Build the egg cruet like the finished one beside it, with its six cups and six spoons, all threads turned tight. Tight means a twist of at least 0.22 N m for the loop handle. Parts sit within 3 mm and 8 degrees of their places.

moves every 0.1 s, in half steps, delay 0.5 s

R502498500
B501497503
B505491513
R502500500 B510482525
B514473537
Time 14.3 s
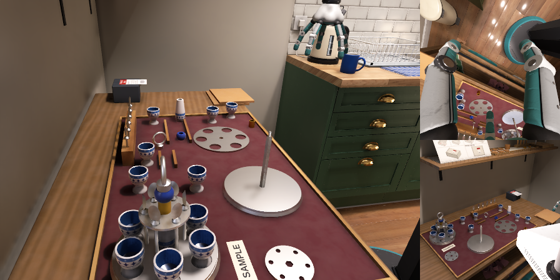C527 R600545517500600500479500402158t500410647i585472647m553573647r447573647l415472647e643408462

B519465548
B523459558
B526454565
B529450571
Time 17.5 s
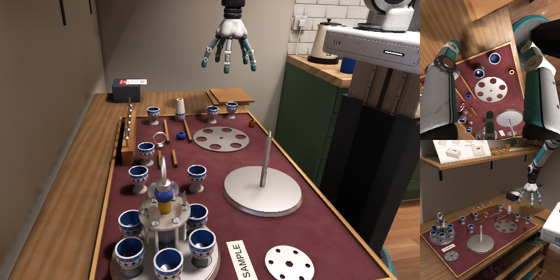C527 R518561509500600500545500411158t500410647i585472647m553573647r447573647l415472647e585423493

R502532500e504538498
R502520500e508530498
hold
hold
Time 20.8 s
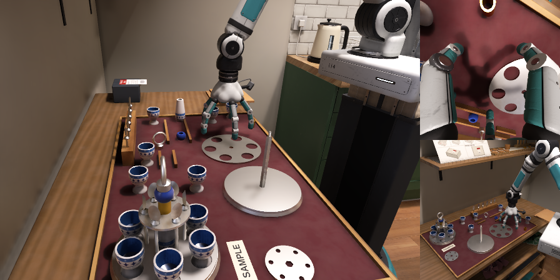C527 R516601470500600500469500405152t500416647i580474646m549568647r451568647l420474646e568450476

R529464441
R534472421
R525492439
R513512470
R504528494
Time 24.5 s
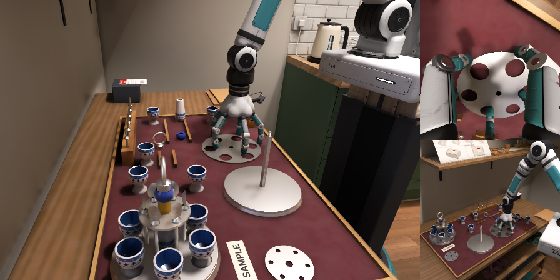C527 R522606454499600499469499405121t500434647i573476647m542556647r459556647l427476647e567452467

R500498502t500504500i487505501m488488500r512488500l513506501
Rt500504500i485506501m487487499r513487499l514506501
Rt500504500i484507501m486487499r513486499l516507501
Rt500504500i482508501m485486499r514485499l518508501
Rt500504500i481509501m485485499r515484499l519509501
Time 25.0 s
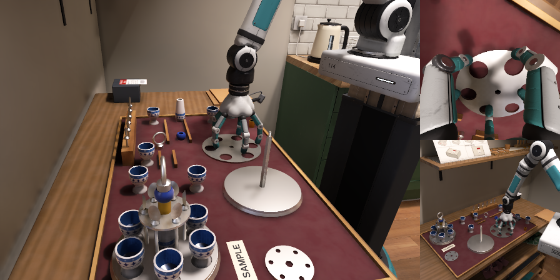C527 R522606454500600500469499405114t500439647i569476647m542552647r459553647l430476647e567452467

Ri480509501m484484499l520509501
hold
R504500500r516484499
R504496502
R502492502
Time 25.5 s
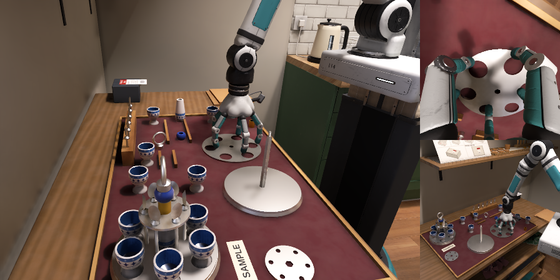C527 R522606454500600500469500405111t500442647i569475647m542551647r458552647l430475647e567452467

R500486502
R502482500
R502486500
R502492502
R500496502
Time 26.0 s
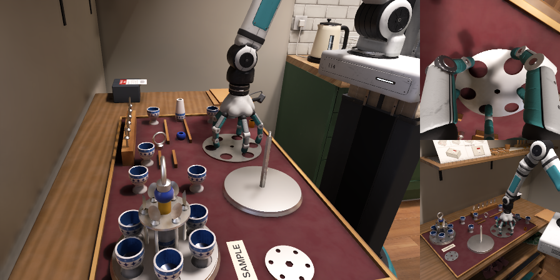C527 R522606454500600500469500405110t500442647i569475647m542550647r458552647l430474647e568452467

hold
hold
hold
R502476498
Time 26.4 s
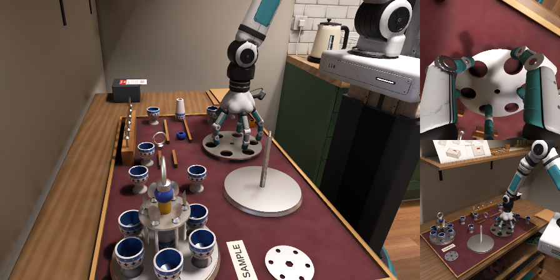C527 R523603454500600500469500405110t500442647i569475647m542550647r458552647l430474647e569450467

R504452490
R511424472
R515404452
R520398436
R522404426
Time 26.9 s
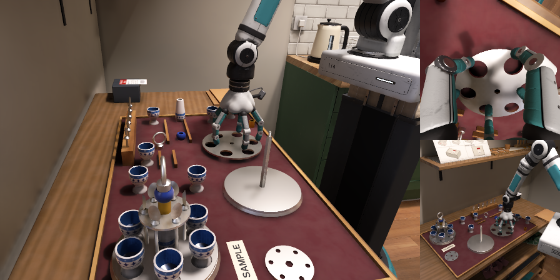C527 R522603454500600500469500405110t500442647i569475647m542550647r458552647l430474647e571449467

R520410420
R518414414
R516418410
R518424406
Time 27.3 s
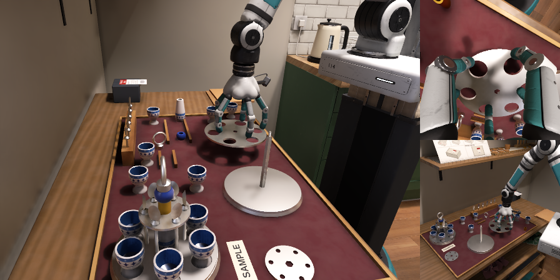C527 R524588448499600500469499405110t500442647i569475647m542550647r458552647l430474647e581442467

R522432403
R526444405
R528472423
R525504443
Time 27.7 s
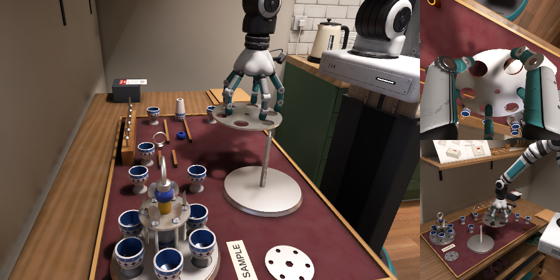C527 R529566428499600500469500405110t500442647i569475647m542550647r458552647l430474647e597434465

R517536468
R508552488
R502546498
R502532502
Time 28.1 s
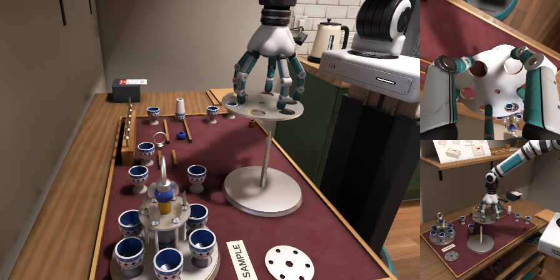C527 R534553407499600500469500405110t500442647i569475647m542550647r458552647l430474647e601434460

R502514504
hold
hold
hold
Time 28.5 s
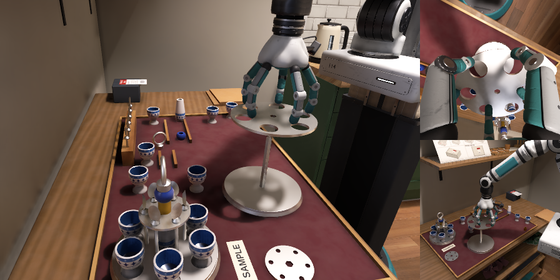C527 R537561400500600500469500405110t500442647i569475647m542550647r458552647l430474647e597437455

hold
hold
R500498504
hold
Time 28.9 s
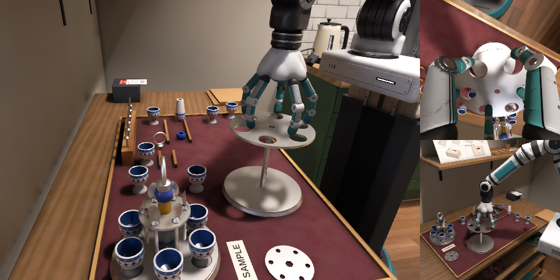C527 R537564400499600500469500405110t500442647i569475647m542550647r458552647l430474647e597437454

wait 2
R502506504
R502514504
R500518504
R500518502
R500514502
R502508502
hold
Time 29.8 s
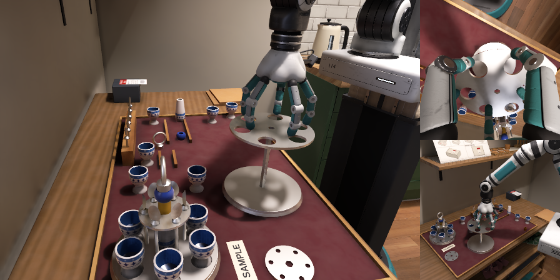C527 R537566401499600500469500405110t500442647i569475647m542550647r458552647l430474647e596438454

hold
hold
R502500504500500498500t500502500i483508501m487488499r514486499l518509501
R502498504t500493501i492505501m494498501r507496501l509506501
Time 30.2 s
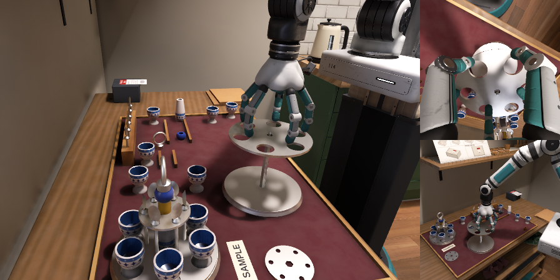C527 R537570400499600500469499405110t500442647i569475647m542550647r458552647l430474647e594439452

Rt500483500i502501500m503509500r499507500l499502500
Rt500481499i506500499m506513499r496511499l495501499
R502492502t500485499i507499499m506515499r495512499l495500499
R500482502t500493499i505499499m503508499r496508499
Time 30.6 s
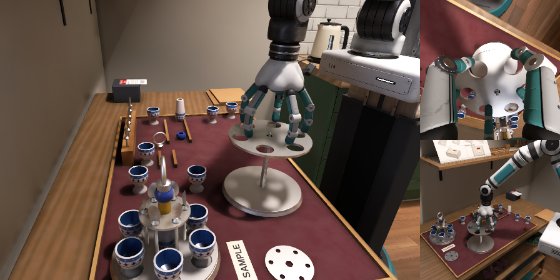C527 R537570400500600499468499405110t500443647i569476647m542549647r458552647l430475647e594439452

R500472502t500498500r499503500
R500470502r501500500
R500478502m500499500r500499500
Rr500499500
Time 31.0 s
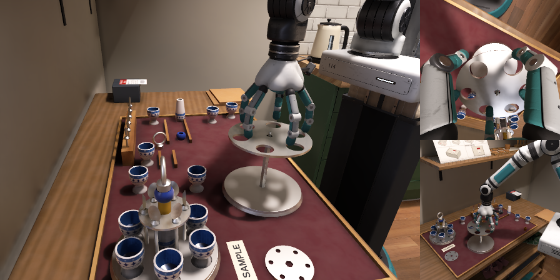C527 R537569401500600500469500405137t500424647i573476647m546561647r455561647l427476647e594439452

hold
hold
Rt500499500i502499500m500501500l498499500
Rt500496500i512496498m502503500r498503500l488496498
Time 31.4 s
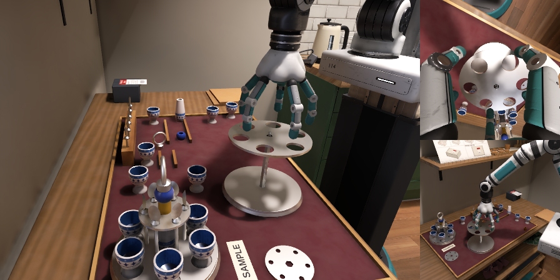C527 R537564400500600500469500405142t500422647i575476646m547564647r454564646l425476647e596437454

Rt500493500i521493494m504506500r496506500l479493494
Rt500491500i529491487m505507500r494508500l471491487
Rt500493500i525492486m504506500l474492485
Ri517495488r498503500l483495488
hold
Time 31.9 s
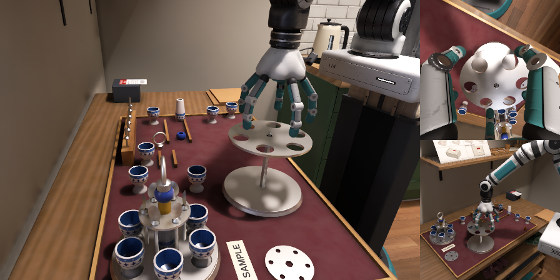C527 R537564400500600500469500405144t500420647i579474646m547565647r453564646l421474646e596437454

Ri502499498l497499497
Ri503499497
Rt500503500i502499498m498497500r502497500
R502496502t500507500m496494500r505494500
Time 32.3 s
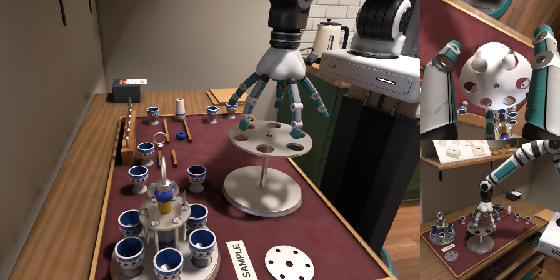C527 R537564400500600500469500405158t500410647i611464631m553573646r447573646l390465632e596437454

R500496500t500509500m494492500r506492500
R500496498t500510500m494492500r506492500
R498496496t500509500m494492500r506492500
R498496494t500507500m494492500r506491500
R496496492t500505500m494491500r506491500
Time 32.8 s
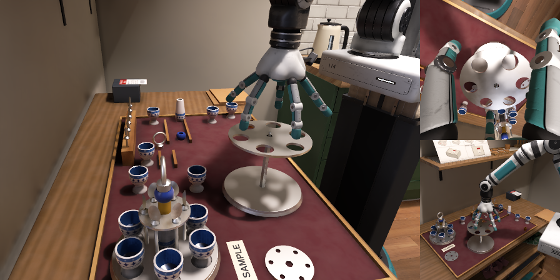C527 R537564400500600500469500405156t500414647i612464630m551569647r450569647l388464629e596437454

R496496490t500505500m493491500r506491500
R496496488t500506500m493491500r507491500
R494496486t500507500m493491500r507491500
R492496482t500508500m493491500r507490500
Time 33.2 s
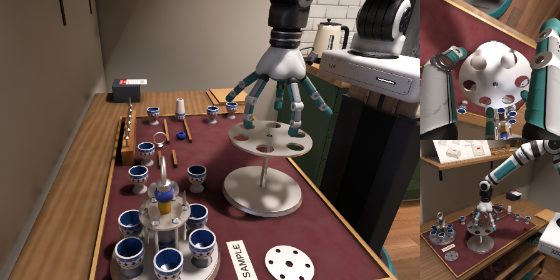C527 R537564399500600500469500405131t500426647i612464630m543559647r457559647l388464629e596438454

R492496480t500508500m493491500r507490500
R492496480t500509500m493491500r507490500
R490496480t500508500m493490500r507491500
R491498478t500508500m493490500r507491500
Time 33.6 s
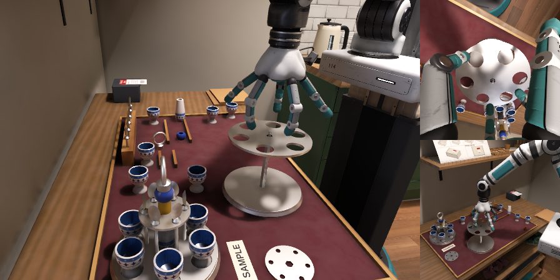C527 R536563396500600500469500405108t500433647i612464630m535548647r465548647l387464629e595439452

R493498478t500509500m493490500r507491500
R493498478t500510500m493491500r507490500
R492500480t500511500m493491500r507490500
R490502480t500511500m493490500r507490500
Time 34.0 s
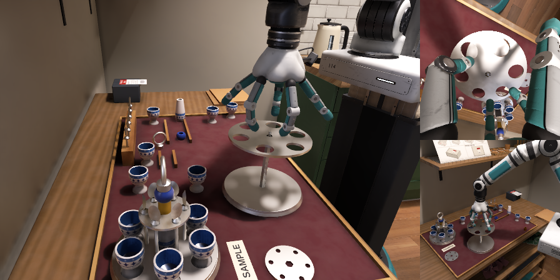C527 R534563391500600500469500405082t500444647i612464630m527537647r474536647l387464629e593441449

R491504478t500511499m493490499r507490499
R492506480t500511499r504495499
R494504480t500511500m497495500r503495500
R494504480t500511500m498496500r502496500
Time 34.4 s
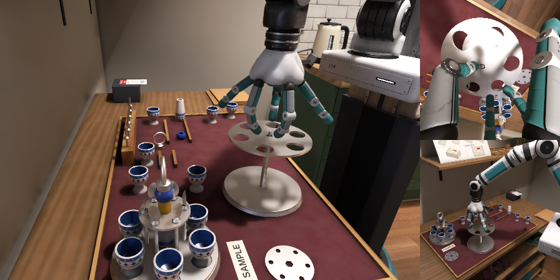C527 R532563385500600500469500405055t500456647i612464630m518526647r482525647l387464629e591443446

R496502482t500511500m498497500r502497500
R496502486t500502499
R496502488t500505497i499500500m496495497r504495497l501500501
R496502488t500503500i501499499m500499500r501500500l500499500
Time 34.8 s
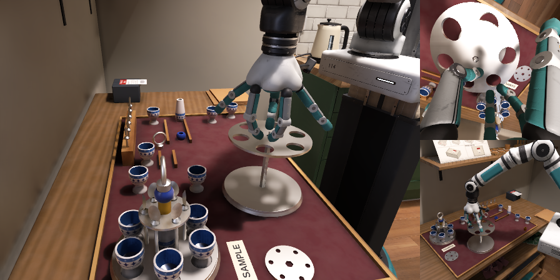C527 R530564380500600500469500405031t500470647i612464630m512517647r488517647l387464629e589446442

R498502490m501501501
R498502494t500502501i503499497l499500500
R498500496t500502499m498498499r501498499l501501501
R500500498t500501500m500501500r499500500l500501500
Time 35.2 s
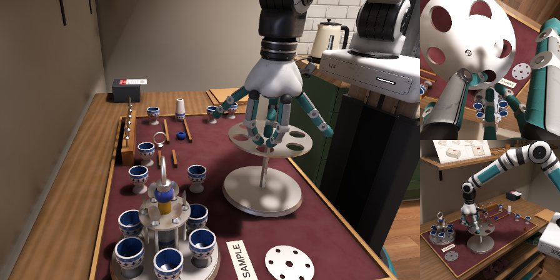C527 R529565376500600500469500405020t500479646i611464631m509513646r490513646l388464629e588449440

R500500500i503499497m500501500
Ri503499497
hold
R502498502
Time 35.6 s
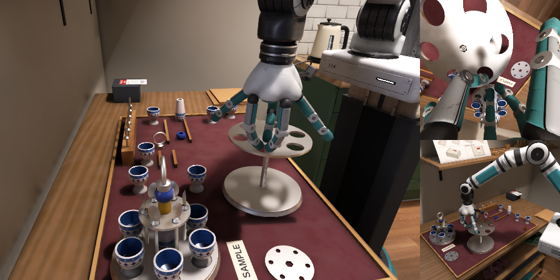C527 R528566374500600500469500405017t500482646i611464631m510513647r491513646l387463629e587450438

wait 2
R500510502
R502520504
R502524504
R502520502
R500512502
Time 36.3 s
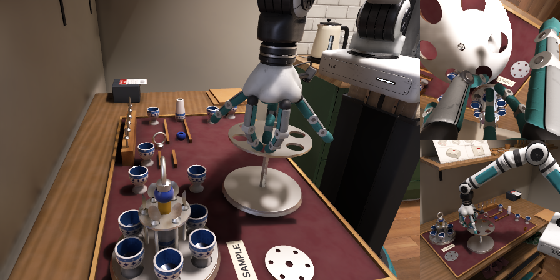C527 R528566373500600500469500405018t500483646i611464631m510514647r490513646l387464629e587451438

hold
hold
Rt500501500i501500499m499498500r501499500
Rt500505500m497496500r503497500
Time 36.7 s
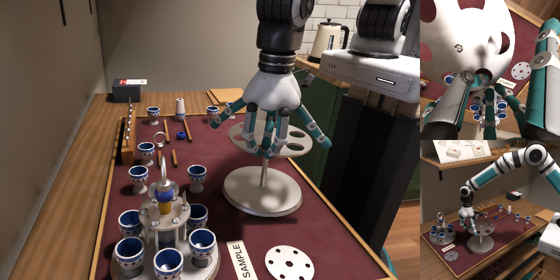C527 R528571373500600500469500405018t500483646i611464631m510514647r490513646l387464629e586452437

Ri502500498m497496500
Rt500505500m497495500r503496500
Rt500505500m497495500r503496500
Rt500505500m499499499r503496500
Rt500505500r501499500
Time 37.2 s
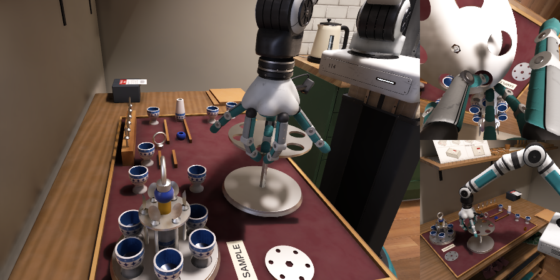C527 R528572373500600500469500405017t500483646i611464631m509513647r490513646l387464629e585453436

R502498504t500501499m497497498r502498498
Rt500502498i501499499m496494498r503496497l502500502
Ri499500501r503495497l503501503
Ri498500502l504501504
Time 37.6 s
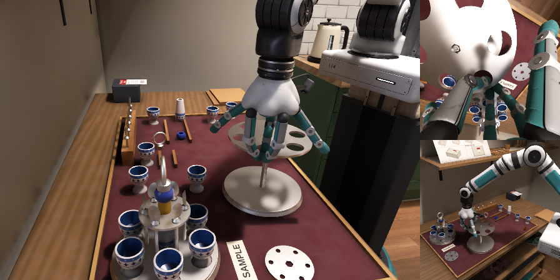C527 R528572373500600500469500405007t500490647i610464632m507510648r493510647l387464629e585453436

Rm497496497l506502505
Ri498501502r503497498l506502505
Rl506502505
hold
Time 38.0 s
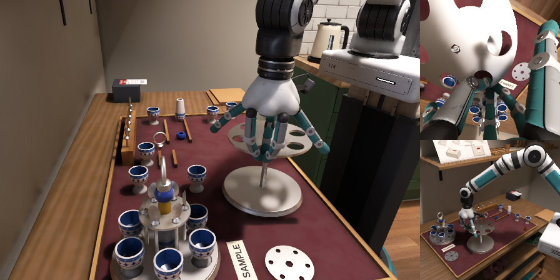C527 R528572373500600500469500405005t500491646i610464632m507509648r493509647l388464629e585453436

R500498504502502500500
R494498508500512500500
R486498510500524500500
R478498513500532500500
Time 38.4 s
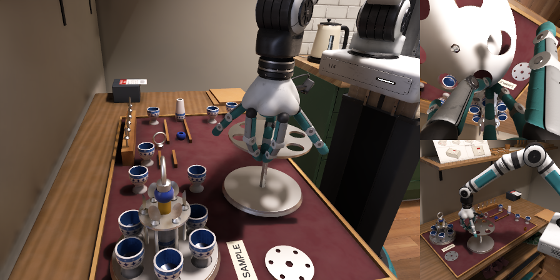C527 R528572373500600500469500405005t500491646i608465634m506509648r493509647l394466635e585453436

R476498517500538500500
R475498521500542500500
R477498521500542500500
R481498522500536500500
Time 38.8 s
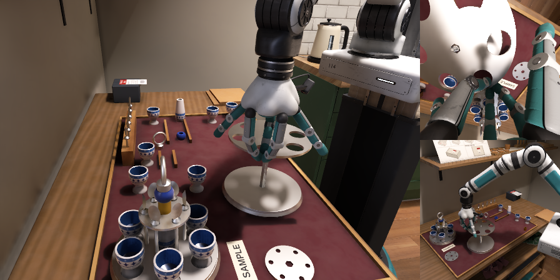C527 R527572373500600500463500407005t500491646i607465634m507509647r493509647l397467638e585453436

R486500518500528500500
R494508512500516500500
R498518506
R502532504
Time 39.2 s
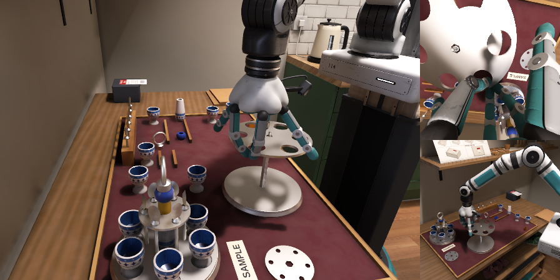C527 R521572376500600500438500422005t500491646i607465634m507509647r493509647l397467638e582454438

R502546504
R502558504
R502568504
R502572504
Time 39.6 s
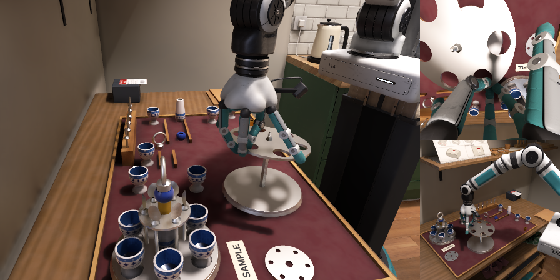C527 R519574379500600500425500433005t500491646i607465634m506509647r493509647l397467638e580455438

R502570504
R502558504
R502542502
R502530502
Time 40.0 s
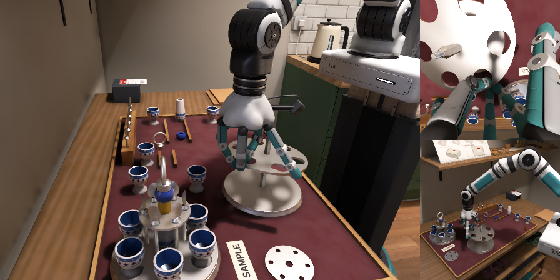C527 R519585379500600500425500433005t500491646i607465634m507509647r493509647l397467638e577461434

R502522504
R502512504
hold
hold
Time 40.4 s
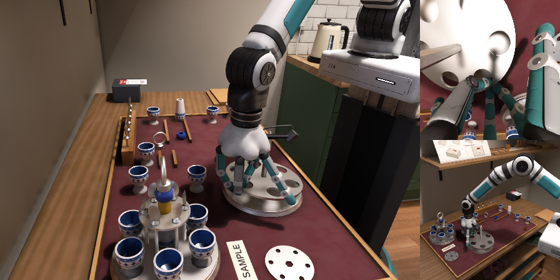C527 R519598379500600500425500433005t500491646i607465634m507509647r493509647l397467638e574467432

Rt500501499m499498499r502498499
R502498504t500499500m500499500r500499500
Rm500501500r499500500
R502492502m500500499r500500499
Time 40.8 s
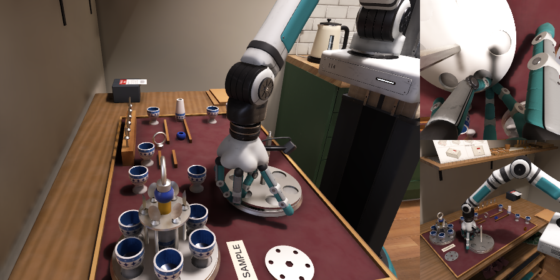C527 R519603379500600500425500433005t500491646i607465634m507509647r493509647l397467638e572470430

R500472502m500500499r500500499
R496448508t500499500r500500499
R477424529t500495501i502499498m502503500r498503500l496498497
R459412553t500491501i504499496m504505500r496506500l493498494
R446422579t500489501m505508500r495508500l493498494
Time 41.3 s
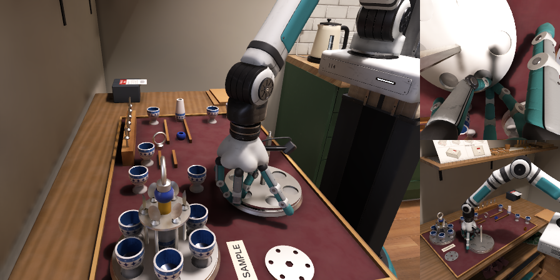C527 R519603379500600500425500433008t500491646i607465634m507511648r492511648l397467638e572470430

R442440599t500489500m506509500r494509500
R443456613t500489500i502499498m507509500r493509500l495498495
R453468621t500489500m507509500r493509500
R469478627t500490500m506508500r494508500l497499498
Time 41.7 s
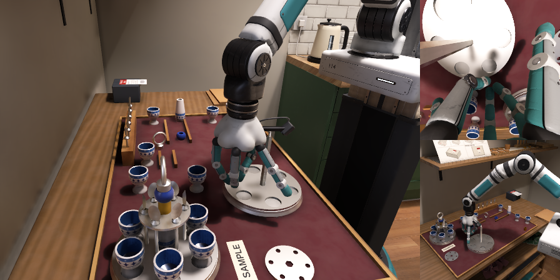C527 R514588385500600500425500433014t500486647i608465634m509512647r491512647l393465634e574461437

R479484630
R489488632l496499496
R499490634
R507492634500498500500
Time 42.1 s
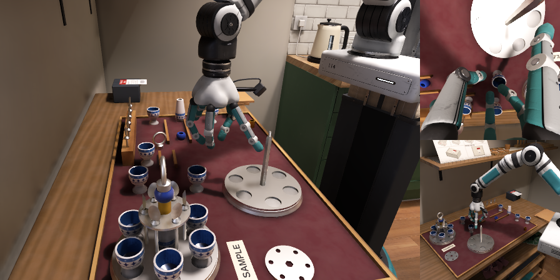C527 R502578408500600500425500433040t500472647i607465635m516522647r483523647l392465633e572454450

R511494634
R515492632
R517488630
R519486630502498500500
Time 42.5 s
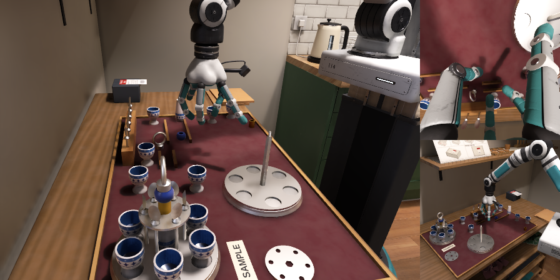C527 R498576437500600499426500433053t500465647i607465635m520527647r480528647l388464630e573448464

R521488631
R521504621
R519526606502500500500
R512556574
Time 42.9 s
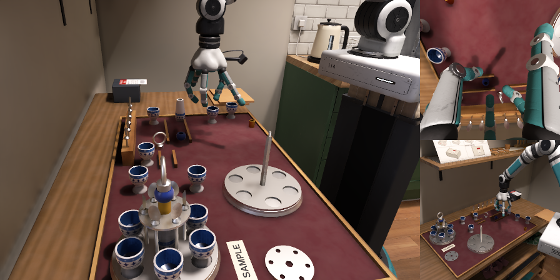C527 R501574466500600499426499433053t500465647i607465635m520528647r480528647l387464629e576443476

R507578540
R504572514
R502548504
R502522500
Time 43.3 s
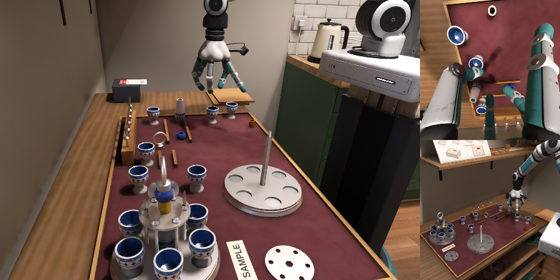C527 R505576493500600499427499432053t500465647i607465635m520528647r480528647l387464629e578442487

hold
hold
hold
hold
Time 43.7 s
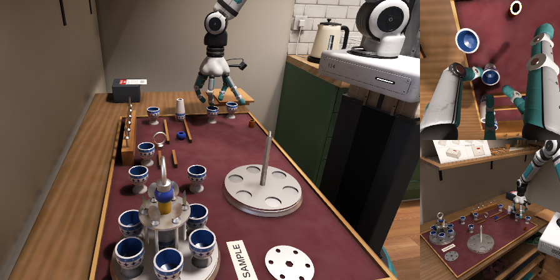C527 R505590498500600500427500432053t500465647i607465635m520528647r480528647l387464629e570449490

hold
hold
R502498498
hold
hold
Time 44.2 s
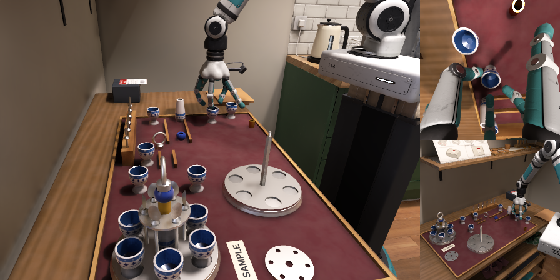C527 R505591498500600500427500432053t500465647i607465635m520528647r480528647l387464629e569449490

hold
R502512500
R502522500
R502526500
R502524500t500503500i506498494m498498500r501498500
R502516500t500506500m497495500r503496500
R500506500t500506500m497495500r503496500
